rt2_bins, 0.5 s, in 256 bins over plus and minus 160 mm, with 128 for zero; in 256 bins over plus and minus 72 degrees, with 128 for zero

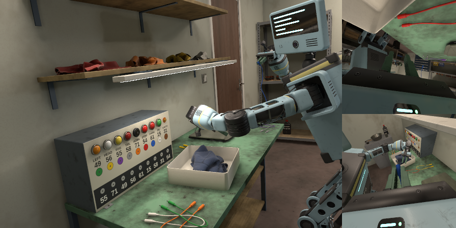R 421 -153 504, 7 94 -34, 100 -8 -1, 11. L 471 271 150, -51 -59 -62, 76 -65 -1, 30. Base. Camera -182 1437 560, 65 -73 -20, -76 -64 -10

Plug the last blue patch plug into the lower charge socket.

0 127 127 154 128 128 128 255 132 124 129 121 134 136 185 128 128 128
